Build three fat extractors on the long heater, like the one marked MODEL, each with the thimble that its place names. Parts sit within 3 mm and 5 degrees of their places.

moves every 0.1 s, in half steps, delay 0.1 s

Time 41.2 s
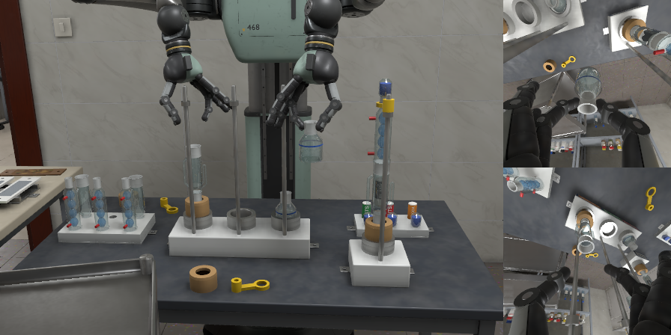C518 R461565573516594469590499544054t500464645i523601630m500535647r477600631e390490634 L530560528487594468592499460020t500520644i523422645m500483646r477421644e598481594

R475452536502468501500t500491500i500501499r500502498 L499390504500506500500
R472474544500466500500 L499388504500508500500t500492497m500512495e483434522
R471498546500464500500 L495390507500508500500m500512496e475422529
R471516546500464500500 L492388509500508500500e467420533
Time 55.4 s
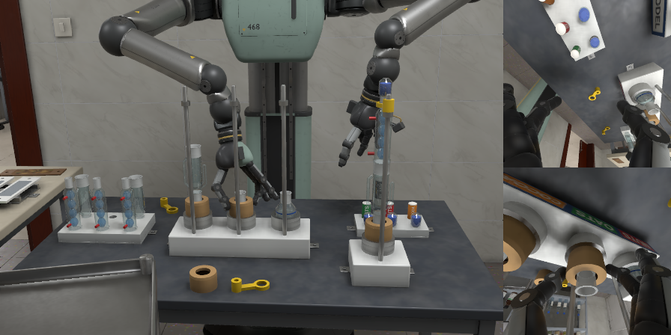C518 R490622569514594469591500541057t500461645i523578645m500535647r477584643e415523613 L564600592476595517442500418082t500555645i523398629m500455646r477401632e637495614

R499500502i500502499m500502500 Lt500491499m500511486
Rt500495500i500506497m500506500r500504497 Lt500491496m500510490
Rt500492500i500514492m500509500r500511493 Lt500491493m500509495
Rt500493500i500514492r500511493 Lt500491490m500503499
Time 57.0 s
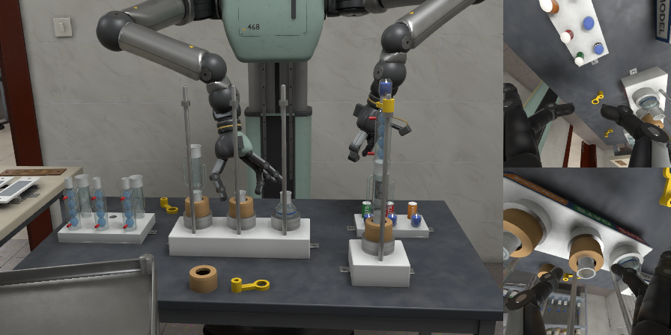C518 R490613569514594469591500541073t500454645i523603629m500545647r477602629e414519613 L570603593476596517441500419034t500527629i523399630m500475630r477397629e640497617

R490398508502488501500t500510500m500490500e478438504 L571538510500516500500
R484396513500482500500t500511500m500489500e468438515 L574540509500516500500
R473398518500476500500t500506499i500499501m500490499r500499501 L572540505498516499500e519526522
R461402522502472501500t500501500i500500499m500499500r500501500 L572542501498516499500e515528517
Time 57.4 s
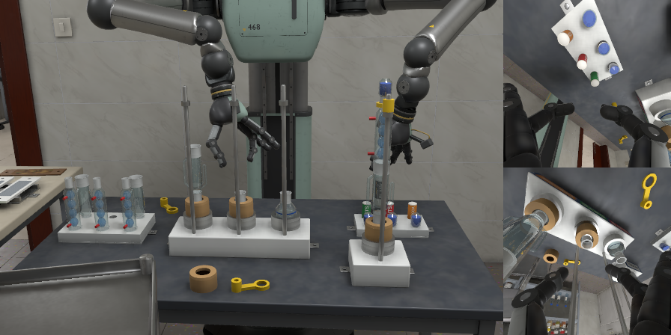C518 R487591571517594470587500550053t500463645i523603629m500534647r477602629e409506615 L586612595478595520432500427034t500527629i523399630m500475630r477397629e645501623

R449416528502472501500t500501500m500499500 L567544497500516500500
R435436535500472500500t500504500i500501499m500494500 L561544493501514498500
R423462542500470500500t500514498i500499500m500479495r500497503 L549542492499510497500e495522497
R412490547502470501500t500502500i500503497m500500501r500501499 L535540495498506499500e497528498
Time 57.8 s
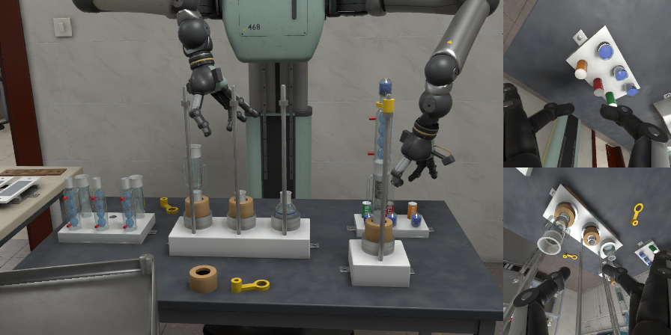C518 R476575577522594475574500567045t500466645i523600632m500529646r477602630e396496625 L600622594481595523424500435034t500527629i523399630m500475630r477397629e647506626

R407508551502470501500i500504496m500506501 L523536499e495524494
R405518551500468500500t500496501i500504496 L510532500e491516489
R402524547501468498500 L502524501e491512489
R401526542501468498500i500504496 L499514502e492506490
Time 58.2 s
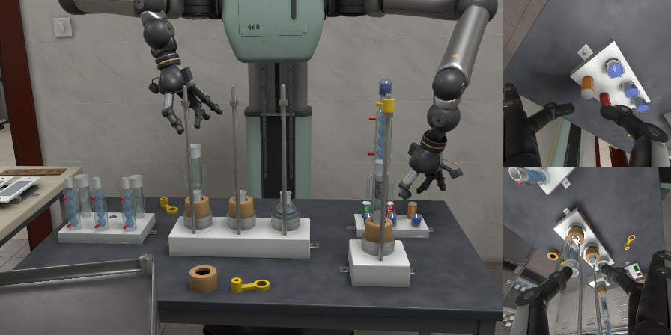C518 R456577588527594481556500583044t500468645i523598633m500530646r477601631e382498645 L605630593481595523423500436034t500527629i523399630m500475630r477397629e646511625

R402524537500468500500i500504496 L499506502
R401524534501468503500 L500504500
R398524532501468503500
R399522528500468500500
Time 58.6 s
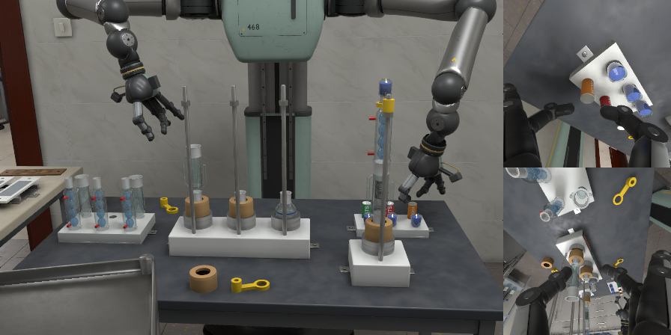C518 R434583596531594489535499594045t500468645i523598634m500531646r477601631e374501664 L604632593481596523423500436034t500527629i523399630m500475630r477397629e645512624

R398522525500468500500i500504496
R398520522500470500500
R397520519500470500500
R397522517499472502500
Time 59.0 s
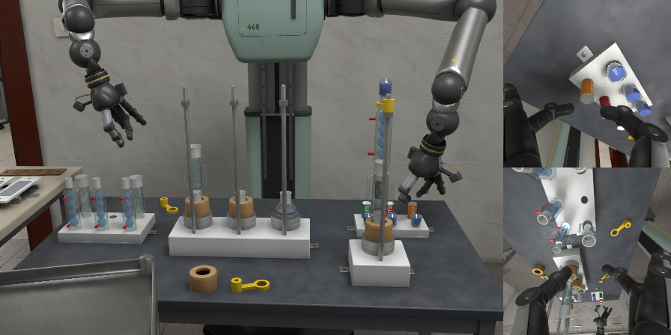C518 R412588601534594497513499599045t500468645i523597634m500531646r477601631e372503673 L604632593481596523423500436034t500527629i523399630m500475630r477397629e645512624

R399528516499474502500i500504497
R404532517501480503500e505498486
R416538513501488503500
R432544511499492502500i500504496
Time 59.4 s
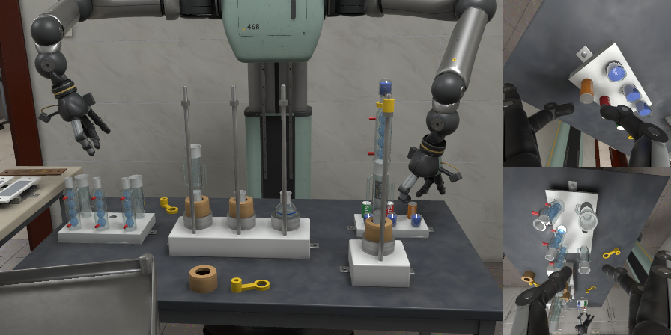C518 R390594604534594503496499600045t500468645i523599632m500531646r477601631e372504673 L604631593481596523423500436034t500527629i523399630m500475630r477397629e645512624

R453548512
R475542505i500504497
R491534503i500503498
R498524503i500503497
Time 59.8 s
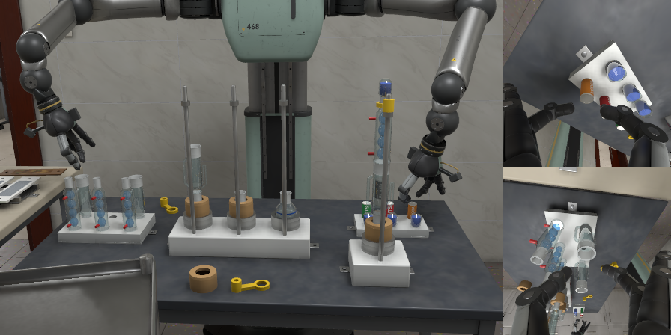C518 R381604606533594504493499600045t500468645i523601631m500531646r477601631e373505670 L604632593481596523423500436034t500527629i523399630m500475630r477397629e645512624

R502514501
R502506501500500500500i500502498
hold
hold
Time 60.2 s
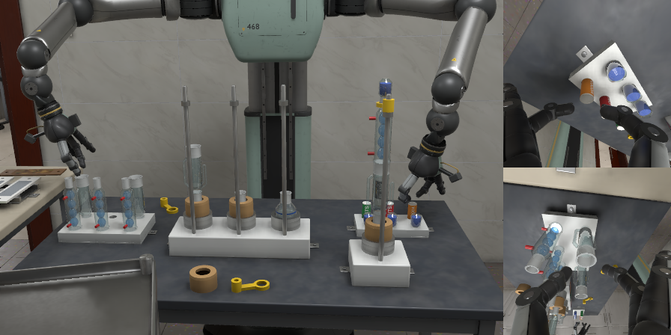C518 R381607606533594504493499600045t500468645i523600631m500531646r477601631e373506668 L604632593481596523423500436034t500527629i523399630m500475630r477397629e645512624

hold
R502498501
hold
R504498501 L503500502
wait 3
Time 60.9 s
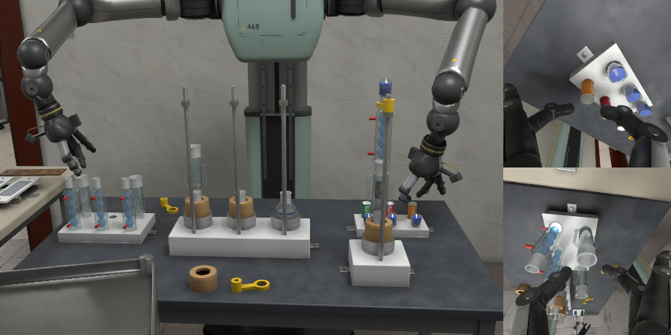C518 R381607606533594504493499600045t500468645i523601631m500531646r477601631e373506668 L605632593481596523423500436034t500527629i523399630m500475630r477397629e645512624

L499510504
L500522507
L501526506
L502524504
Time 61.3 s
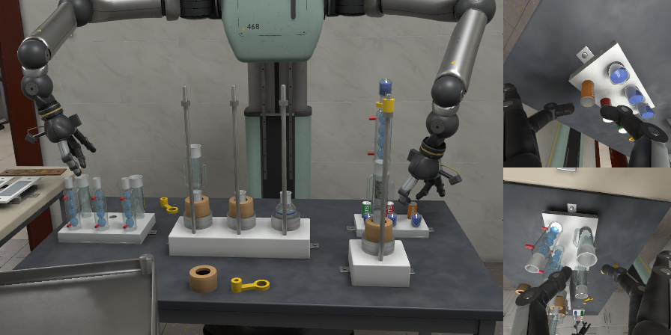C518 R381607606533594503493499600045t500468645i523601631m500531646r477601631e373506668 L605634593481596523423500436034t500527629i523399630m500475630r477397629e645513624

L501516503
L501510503
hold
hold
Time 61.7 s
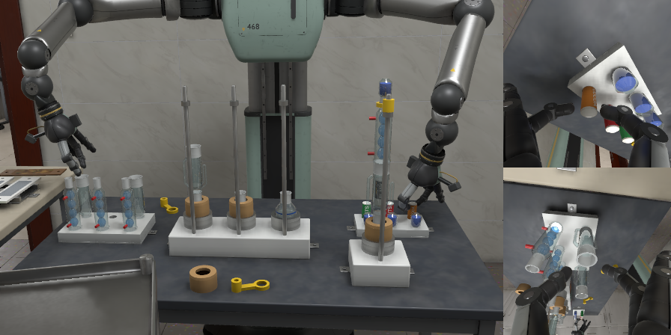C518 R381607606533594504493499600045t500468645i523601631m500531646r477601631e373506668 L605638594481596523423500436034t500527629i523399630m500475630r477397629e644515623

hold
Lt500497500m500503500
L500500500t500493500m500506500
Lt500490500m500505500
Lt500497500m500505500
Lt500498500m500504500
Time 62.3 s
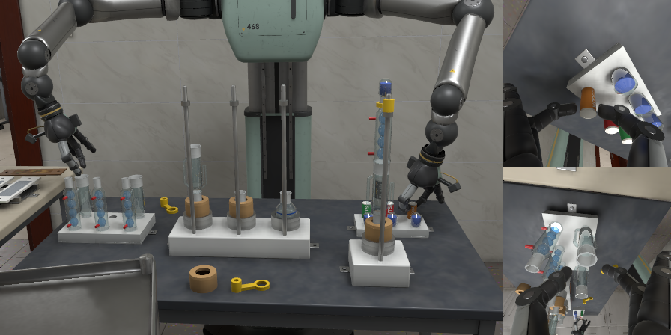C518 R381607606533594504493499600045t500468645i523601631m500531646r477601631e373506668 L605638594481596523423500436024t500522629i523399630m500480630r477397629e644515622

Lt500499500m500504501
Lt500498500
L502496501t500499498i500499499m500504498r500501501
L502488501t500493495i500502501m500514492r500504504
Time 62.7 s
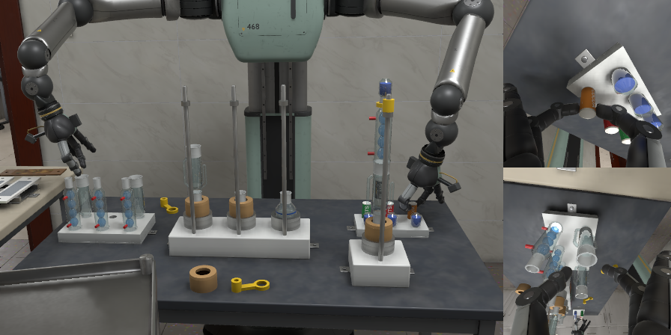C518 R381607606533594503493499600045t500468645i523601631m500531646r477601631e373506668 L604638594481596523423500436019t500520630i523399630m500483631r477397629e644515622

L499476502t500488492i500505504m500521486r500506505
L499458502t500489494i500507505m500518489r500507506
L496444502t500488494i500505504m500518490r500508506
L481430504500496500500t500490495i500503502m500517491r500505504
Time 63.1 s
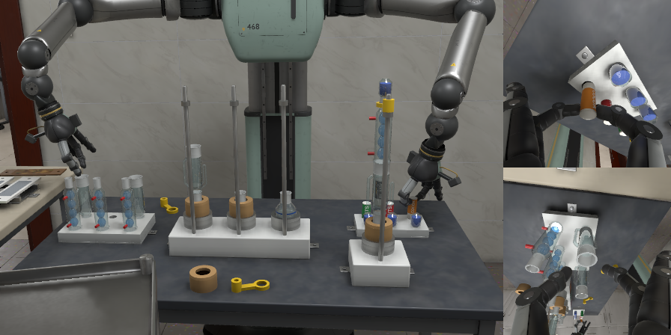C518 R381607606533594504493499600045t500468645i523601631m500531646r477601631e373506668 L604633593481596523423500436016t500519628i523407637m500485629r477404635e645513624

L461420505502492501500t500490496i500501501m500516492r500504503
L442420507502488501500t500491496m500515492r500504503
L428426509501482498500t500492497i500502501m500513493r500502501
L418432510501476498500t500493497i500501501m500512494
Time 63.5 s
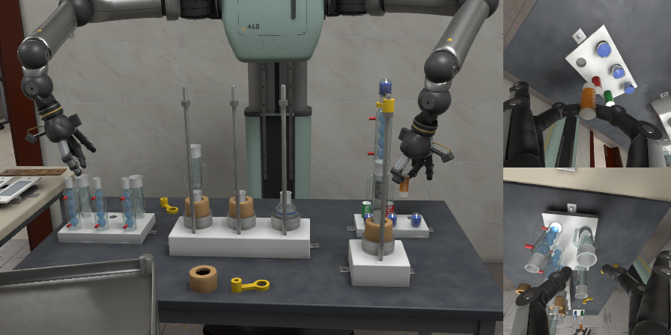C518 R381607606533594503493499600045t500468645i523601631m500531646r477601631e373506668 L596617594480596521427500432016t500519628i523410639m500485630r477410639e648507628

L412436508502470501500t500494497i500502501m500511494e490480483
L411442510501466503500t500494498i500502501m500510495r500498499
L411446510500464500500t500495498
L409448508502464501500i500503501
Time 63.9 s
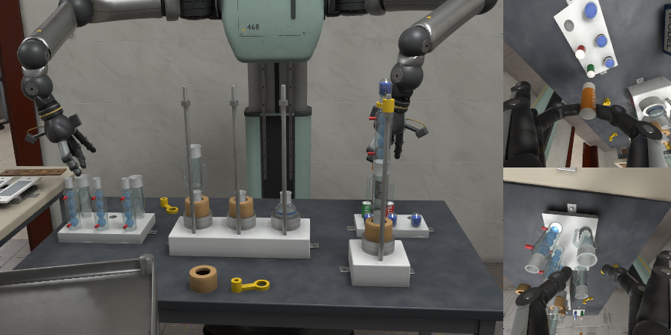C518 R381607606533594504493499600045t500468645i523601631m500531646r477601631e373507668 L577603595476596516443500418016t500519628i523413641m500485630r477415642e647503625

L406450503502464501500i500503502m500509496
L406452499500464500500i500504502
L405454498500464500500i500504502e450482446
L405456493501464503500t500495498i500502501e442476446
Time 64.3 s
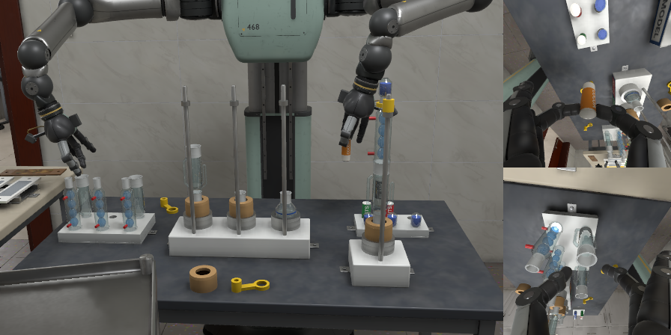C518 R381607606533594503493499600045t500468645i523601631m500531646r477601631e373507668 L557592595473596509468500405016t500519629i523416643m500485630r477412641e640501617

L405456491501464503500i500502501e433480445
L406458489500464500500
L404460485500464500500
L404460481499464502500m500508496
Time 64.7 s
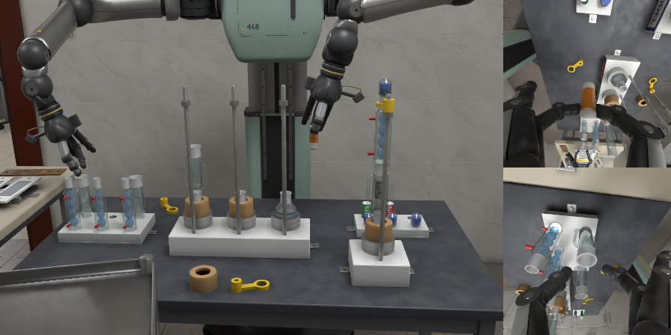C518 R381608606533594504493499600045t500468645i523601631m500531646r477601631e373507668 L535583592471596502494500400017t500519629i523419644m500485630r477412641e626497605

L403462479499464502500
L405464479500464500500e402474460
L405466476499464502500e394474467
L404466473499464502500e392476474
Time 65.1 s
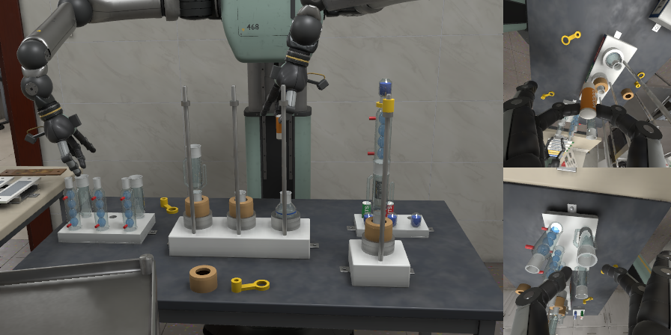C518 R381607606533594504493499600045t500468645i523601631m500531646r477601631e373507668 L514575587472596494521500402017t500519629i523420644m500485630r477412641e606492594

L404466473499464502500
L404468473499466502500
L405468472500468500500e389478497
L409472474500472500500e391462508
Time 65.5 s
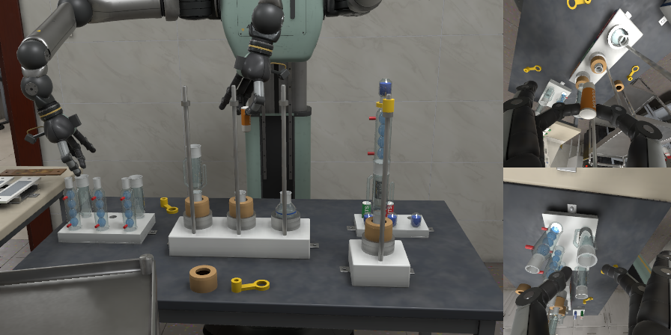C518 R381607606533594504493499600045t500468645i523601631m500531646r477601631e373507669 L492568580474596486546500411017t500519629i523420644m500485630r477412640e583487590

L416476477499478502500e401464514
L425482478499486502500
L434494479499490502500
L446508483
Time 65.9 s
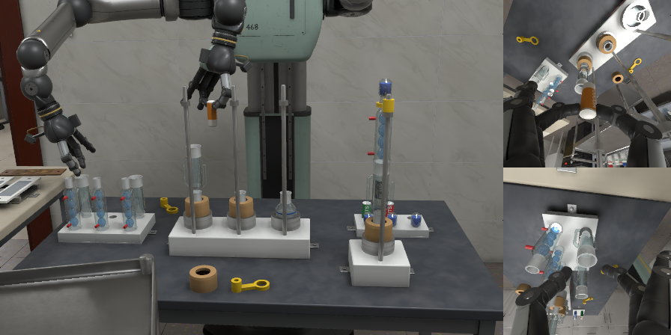C518 R381607606533594503493499600045t500468645i523601631m500531646r477601631e373507669 L473564574477596483561500420017t500519629i523420644m500485630r477412640e562481592

L462520488499498502500
L479524495
L493522500
L500518500
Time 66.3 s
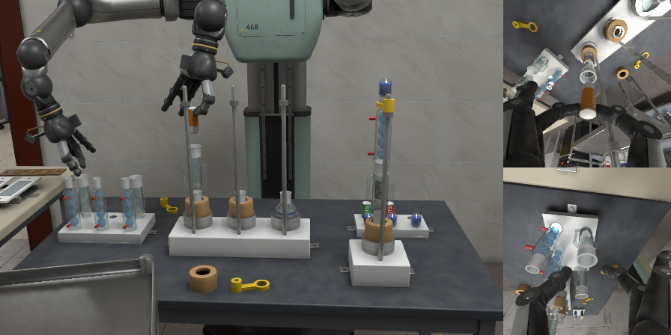C518 R381608606533594504493499600045t500468645i523601631m500531646r477601631e373507669 L464567571477596482563500422017t500519629i523420644m500485630r477412640e552484593

L502514501
L502508504
hold
L503500502500498500500
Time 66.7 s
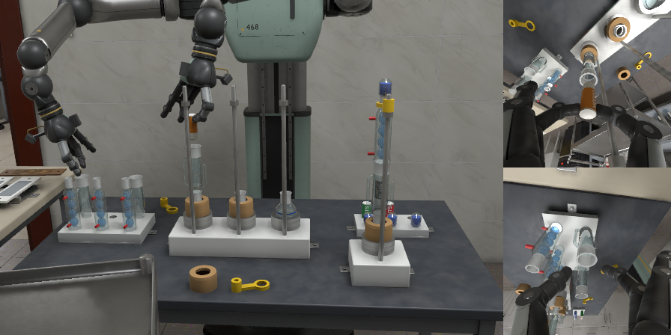C518 R381607606533594503493499600045t500468645i523601631m500531646r477601631e373507669 L463571571477596481563500422017t500519629i523420644m500485630r477412640e552486593

hold
Li500501500m500509495
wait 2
Li500502500
L503496502
hold
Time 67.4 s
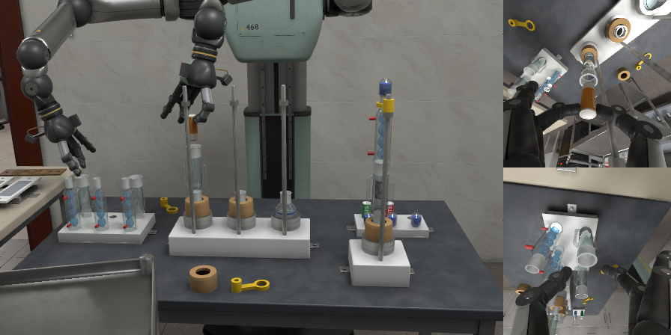C518 R381607606533594504493499600045t500468645i523601631m500531646r477601631e373507669 L464571571477596481563500423016t500519629i523421645m500485630r477412640e552486593

hold
hold
R502514501 L501508503
R501528503t500502500i500501499m500499500 L501516503502500501500
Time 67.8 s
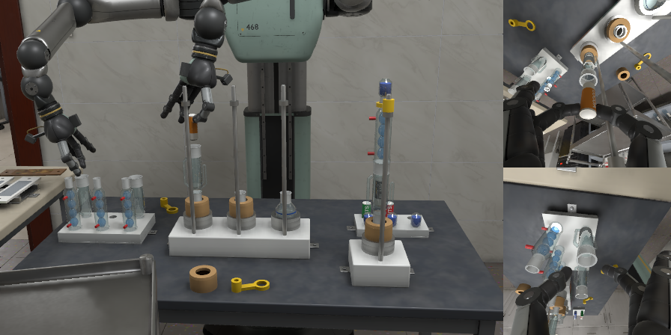C518 R381608606533594503493499600045t500468645i523601631m500531646r477601631e373507669 L464571571477596481563500423016t500519629i523423645m500485630r477412640e552486593

R502536504t500505500m500495500 L502518501
R503532502t500509500m500492500 L503518499
R503522502t500510500i500502498m500490500 L502526504
R503510502t500507498i500501499m500490497r500500499 L502534504
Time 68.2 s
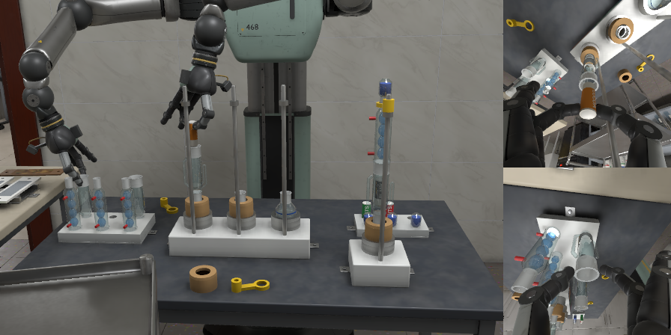C518 R381615606533594504493499600034t500473645i523600631m500525646r477601631e374509666 L463576571477596482563501423016t500519629i523423645m500485630r477412640e551489593

Rt500516495i500499501m500476491r500498502 L502538504
Rt500525489i500496503m500463481r500495504 L503538502
Rt500527488i500494505m500462480r500494504 L502524501
Rt500528488i500493505m500461480r500494505 L502510501
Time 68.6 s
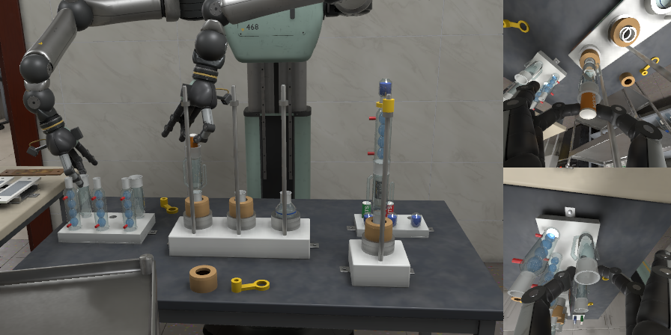C518 R381616606533594503493499600027t500476644i523597634m500521645r477597634e374509666 L463584571477596482563501423016t500519629i523423645m500485630r477412641e551494592

Rt500527488i500493505r500493505 L503502502
Rr500493504
Ri500494504r500494504
Rr500495503
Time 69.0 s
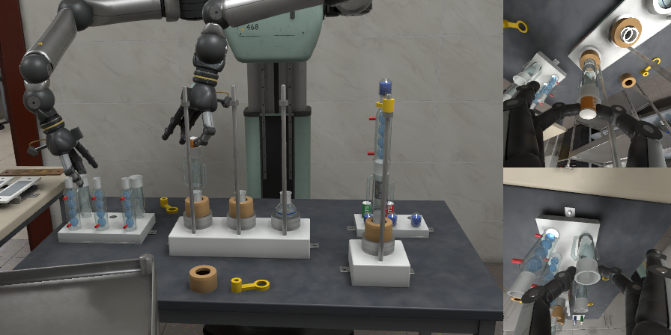C518 R381616606533594503493499600027t500477644i523590639m500522645r477588640e374509666 L463585571477596482563501423016t500519629i523423645m500485630r477412640e550495592

Rr500494503 Lt500497499m500507496
Rr500497502 Lt500499500m500503499
Rr500497501 Lt500501500m500500501
Lm500499500
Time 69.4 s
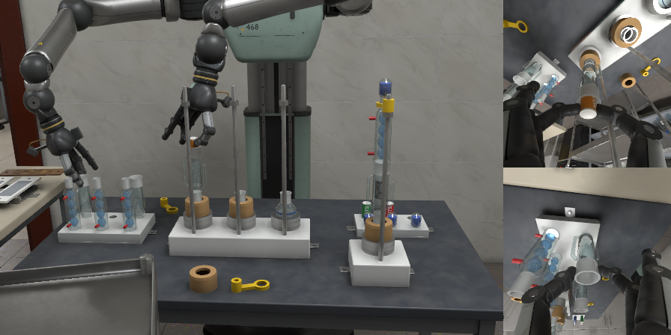C518 R381616606533594503493499600027t500477644i523586642m500522645r477583643e374509666 L463585571477596482563501423018t500520629i523423645m500484630r477412640e551495592

Lt500501499
Rr500497501 Lm500499499
Lt500503499i500497499m500496499r500498499
Lt500507500i500490495m500492500r500494496
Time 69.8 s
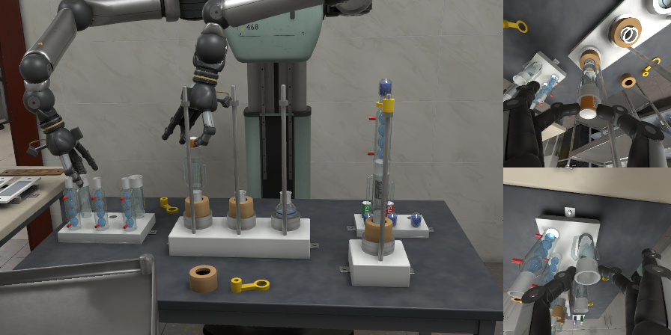C518 R381616606533594503493499600027t500477644i523586642m500522645r477580644e374509666 L463585571477596482563501423021t500521629i523423645m500483630r477412640e551495592

Li500486493m500492500r500494495
Lt500504500i500483490r500494495
Li500486490m500498500r500492494
Li500490492r500492493
